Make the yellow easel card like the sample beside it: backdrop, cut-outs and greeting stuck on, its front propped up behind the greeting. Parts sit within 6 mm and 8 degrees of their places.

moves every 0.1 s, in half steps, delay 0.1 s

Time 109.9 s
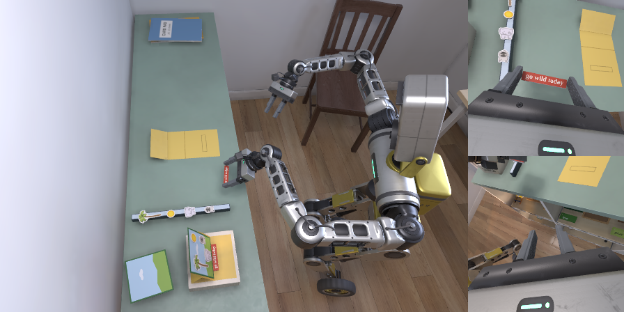C556 R555754479455570444434517573038e651717523 L507764410430571503505500600089e568728340

B500500425
B500500422
R502500501 L502498501 B500500422
B500500423
R500500500 B500500425
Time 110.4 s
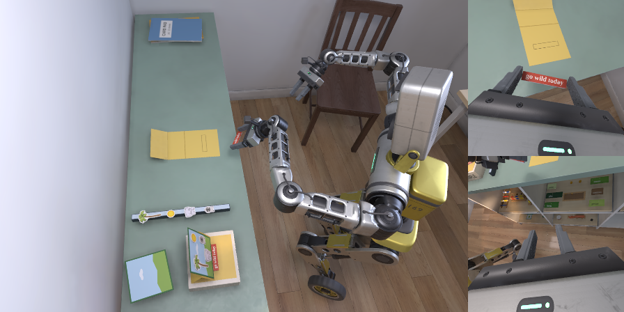C556 R585754506441569459458517589038e689717521 L518764455434571524534500594089e556728369

B500500429
B500500434
L498500499 B500500441
B500500448
R498500499 B500500456
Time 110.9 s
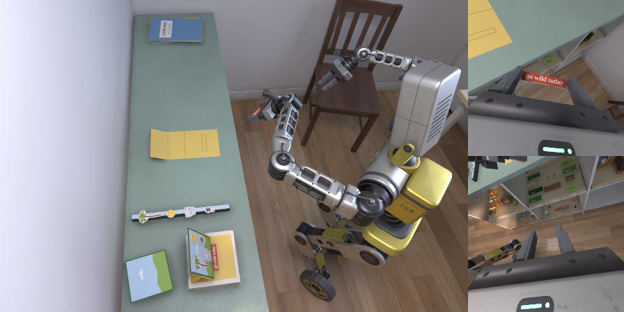C556 R618754523432569476483517597038e722717509 L540764491442571541558500582089e554728398

B500500466
L499500497 B500500476
R498500499 B500500486
R496500498 L496500498 B502500496
L498502499 B508500501
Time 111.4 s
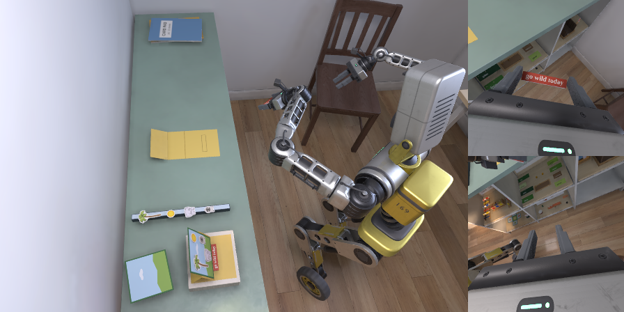C556 R633754527430569484494517598038e735717501 L552764504448571547567500574089e555728411

B517500501
L499502502 B528500500
L499500502500498500500 B538500500
B547500500
B553500500
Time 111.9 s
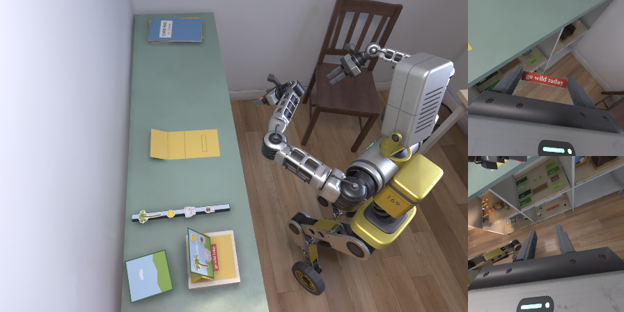C556 R625754535430569484494516598038e727717510 L544764512447571547567500575089e547728419

B559500500
B563500501
B565500501
B566500501
B565500500
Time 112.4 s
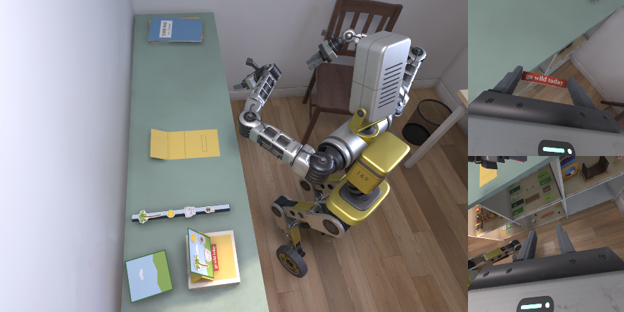C556 R602754560430570484494517598038e704717535 L521764537447571547566500575089e525728443

B562500500
B558500501
B552500501
R500500500 B545500500
B536500500
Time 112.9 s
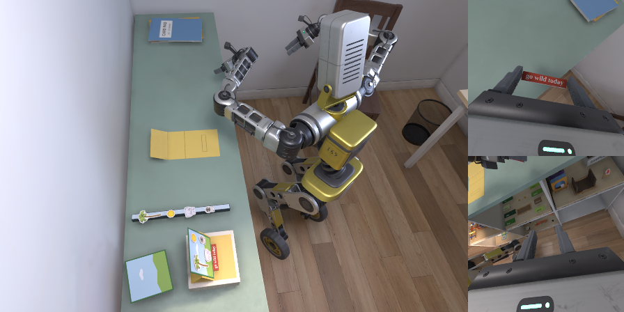C556 R579754585430570484494517598038e681717559 L498764561447571547566500575089e502728468

B527500500
B517500500
B508500500
B501500504
B499500511
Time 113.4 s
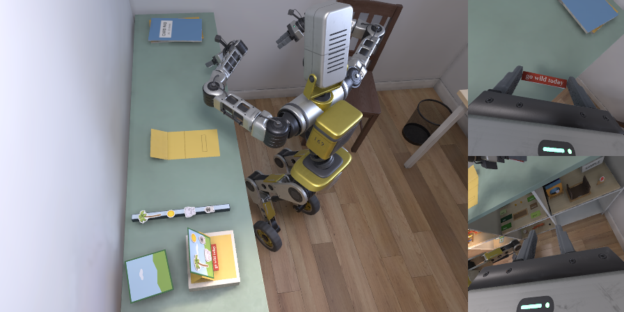C556 R570754594430570484494517598038e672717569 L489764571447571547566500575089e493728478

B499500519
B500500527
L498502499 B501500534
R498500499 B501500541
L498500499 B500500548
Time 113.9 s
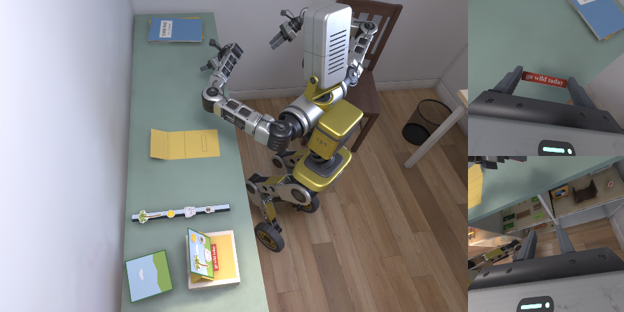C556 R560754591432569478486517598038e663717575 L481764561443571542560500580089e492728468

L499500497 B500500555
B500500561
R498500499500498500500 L498500499 B500500566
B500500570
B500500573
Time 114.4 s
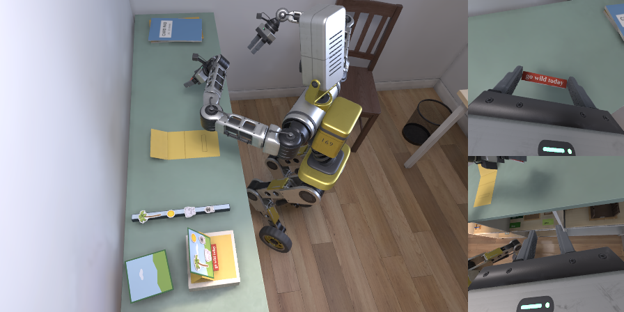C556 R532754579438570463464517592038e637716585 L462764532436571529541500591089e493728444

B500500577
R500500500 B500500579
B500500581
L501500498 B500500581
B500500581
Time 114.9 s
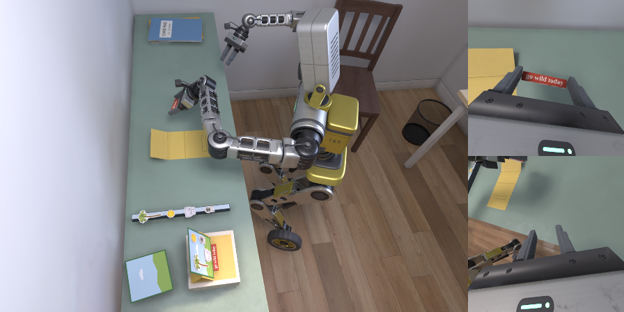C556 R500754553452570447438517577038e598716590 L446764488430571509512500599089e502728413

B500500580
B500500579
B500500576
B500500572
B500500568
